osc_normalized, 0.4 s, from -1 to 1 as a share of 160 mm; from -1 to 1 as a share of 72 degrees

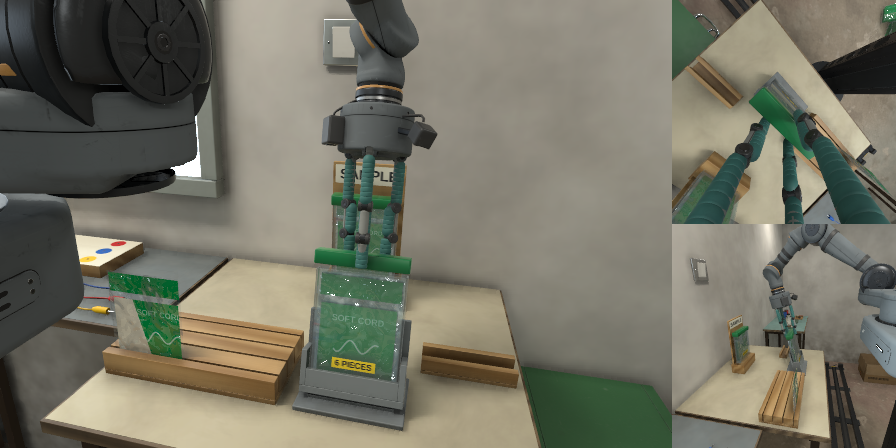R 427 -270 999, -26 1 -97, -97 2 26, 43. Camera -135 -344 1233, 93 19 -32, 21 -98 2

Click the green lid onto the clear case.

[-0.003, -0.004, -0.017, -0.001, -0.001, -0.002, 0.57]
